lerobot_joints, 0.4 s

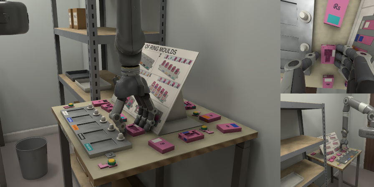R joints 15 57 1 122 0 -1 -21, 449 -97 24, 3 0 -100, 99 12 3, 50, tips 0 -37 176, 30 36 178, 0 36 178, -30 36 178. Torso joints 982. Base. Camera 95 -827 376, 45 85 -28, 89 -46 0
{"j1.pos": 15.0, "j2.pos": 57.3, "j3.pos": 0.6, "j4.pos": 121.7, "j5.pos": -0.5, "j6.pos": -0.8, "j7.pos": -20.6, "grip.pos": 33, "thumb_x.pos": 0.0, "thumb_y.pos": -37.4, "thumb_z.pos": 175.6, "index_x.pos": 30.3, "index_y.pos": 35.8, "index_z.pos": 177.8, "middle_x.pos": 0.0, "middle_y.pos": 35.7, "middle_z.pos": 177.8, "ring_x.pos": -30.3, "ring_y.pos": 35.7, "ring_z.pos": 177.8, "t1.pos": 981.8, "forward.pos": 0.0, "left.pos": 0.0, "turn_left.pos": 0.0}

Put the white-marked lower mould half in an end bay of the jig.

{"j1.pos": 15.2, "j2.pos": 57.2, "j3.pos": 0.7, "j4.pos": 122.0, "j5.pos": -0.4, "j6.pos": -1.3, "j7.pos": -20.5, "grip.pos": 31, "thumb_x.pos": 0.0, "thumb_y.pos": -34.8, "thumb_z.pos": 175.8, "index_x.pos": 30.3, "index_y.pos": 32.8, "index_z.pos": 177.8, "middle_x.pos": 0.0, "middle_y.pos": 32.7, "middle_z.pos": 177.8, "ring_x.pos": -30.3, "ring_y.pos": 32.7, "ring_z.pos": 177.8, "t1.pos": 981.4, "forward.pos": -0.2, "left.pos": 0.0, "turn_left.pos": 0.0}
